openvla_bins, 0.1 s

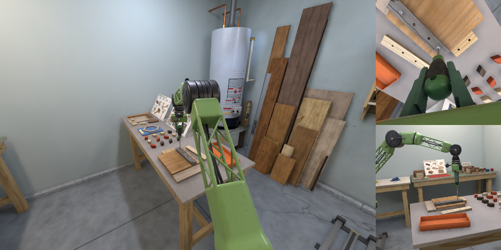R -61 54 1102, 0 92 38, -100 2 -3, 32. Base. Camera 670, 0 -92 -38

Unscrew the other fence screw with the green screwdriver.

128 126 127 128 135 131 57 128 128 128
